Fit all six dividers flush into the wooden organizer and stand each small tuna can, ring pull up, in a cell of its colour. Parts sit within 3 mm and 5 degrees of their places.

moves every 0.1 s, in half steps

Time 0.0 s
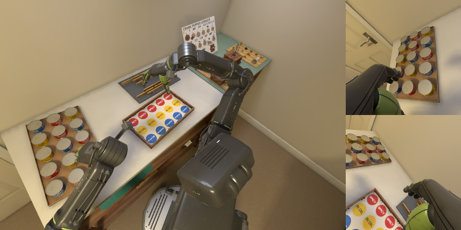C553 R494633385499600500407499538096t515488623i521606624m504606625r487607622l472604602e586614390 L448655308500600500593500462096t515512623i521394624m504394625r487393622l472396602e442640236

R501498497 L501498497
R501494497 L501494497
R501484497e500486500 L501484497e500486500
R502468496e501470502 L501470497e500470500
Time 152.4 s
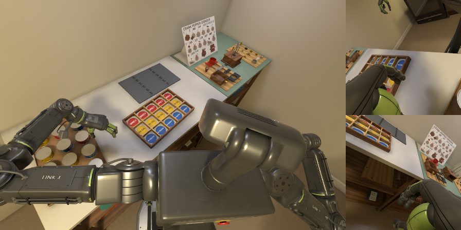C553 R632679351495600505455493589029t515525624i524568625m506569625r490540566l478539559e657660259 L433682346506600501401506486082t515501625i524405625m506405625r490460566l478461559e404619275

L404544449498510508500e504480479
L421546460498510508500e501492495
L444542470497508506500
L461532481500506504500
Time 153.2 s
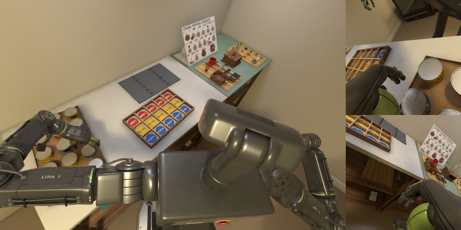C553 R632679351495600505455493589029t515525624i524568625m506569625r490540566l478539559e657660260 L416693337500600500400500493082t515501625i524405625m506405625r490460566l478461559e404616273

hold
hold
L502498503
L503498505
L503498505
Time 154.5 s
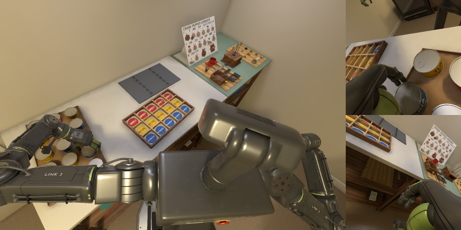C553 R632679351495600505455493589029t515525624i524568625m506569625r490540566l478539559e657660260 L415703338500600500400500493068t515495625i524412625m506412625r490460566l478461559e404622276

Lt500496500i500505500m500505500
Lt500496500i500505500m500505500
Lt500496500i500505500m500505500
Lt500501500i500501500m501500500
Lt500493500i500502500m500502500
Lt500486499i499505500m500505499r500500497l501499498
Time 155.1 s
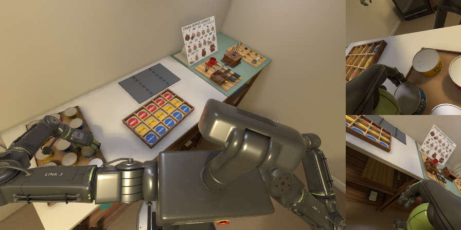C553 R632679351495600505455493589029t515525624i524568625m506569625r490540566l478539559e657660260 L415704338500600500400500493063t515494625i524416625m506416625r490460566l478461559e404622276

Lt501481499i499508500m500508499
Lr500500497l501499497
Lt501482498i499511499m500510498r500500497
L501496502r500500497l500500498
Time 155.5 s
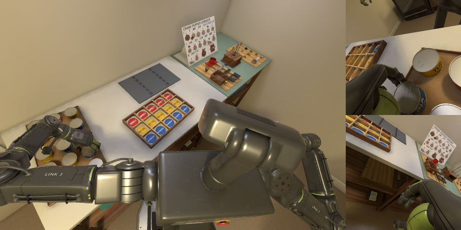C553 R632679351495600505455493589029t515525624i524568625m506569625r490540566l478539559e657660260 L415704338500600500400500493060t515491625i524416626m506416625r490460562l479460556e404622276

L504484502r500500497l500500498
L507468505r500500497l500500498
L522450515
L538440526i500509499r500499497l500499498
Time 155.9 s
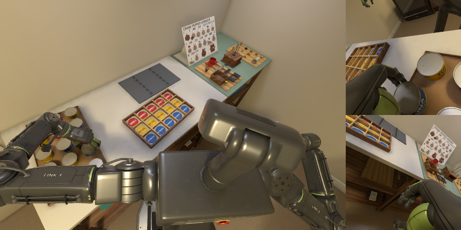C553 R632679351495600505455493589029t515525624i524568625m506569625r490540566l478539559e657660260 L417698339500600500400500493060t515492624i524417625m506417625r490460559l479460554e404620275

L561436541
L582442554500498500500
L597464564500494500500r499499499l500499498
L603488570500492500500
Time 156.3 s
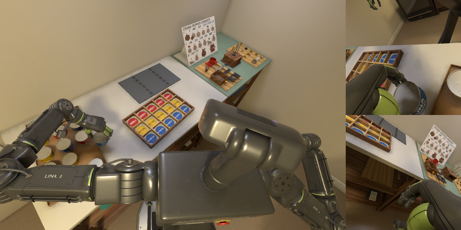C553 R632679351495600505455493589029t515525624i524568625m506569625r490540566l478539559e657660260 L433687350500600500400500491060t515491624i524417625m506417625r490459557l478459552e403625279

L606498571500492500500
L606498571502494499500r500498499e514566580
L606498571502494499500
L606498571500492500500
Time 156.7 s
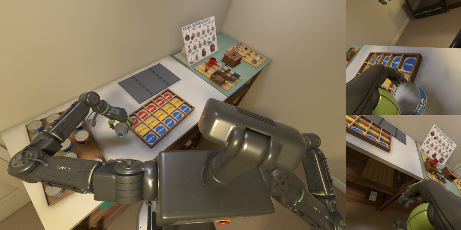C553 R632679351495600505455493589029t515525624i524568625m506569625r490540566l478539559e657660260 L456686365500600500401500486060t515491624i524417625m506417625r490457556l478458551e406640296

L606500568500492500500
L606500568502492499500
L606500568502494499500
L604498567503494501500
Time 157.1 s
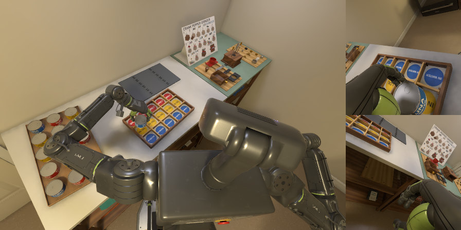C553 R632679351495600505455493589029t515525624i524568625m506569625r490540566l478539559e657660259 L479687380500600499402500481060t515491624i524417625m506417625r490457556l478458551e416651316

L604498567503492501500
L606498568502492499500
L605498566502494499500
L603500565502494499500e581498576
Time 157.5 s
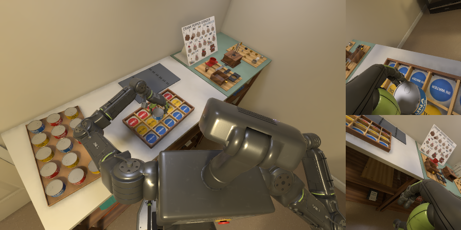C553 R632679351495600505455493589029t515525624i524568625m506569625r490540566l478539559e657660259 L502687395500600499403500477060t515491624i524417625m506417625r490457556l478458551e433655335

L604500567502492499500
L604500567502492499500
L603500565502494499500
L600500565502494499500
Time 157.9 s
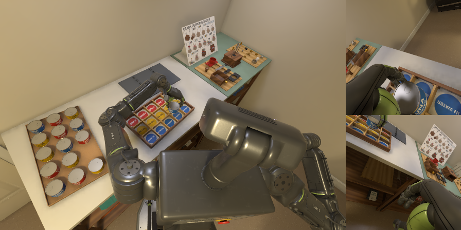C553 R632679351495600505455493589029t515525624i524568625m506569625r490540566l478539559e657660259 L525687410500600499404500472060t515491624i524417625m506417625r490457556l478458551e454653350

L589504557503494501500t502481499i499509500
L575512549503494501500
L553514536502496499500
L535512524502498499500
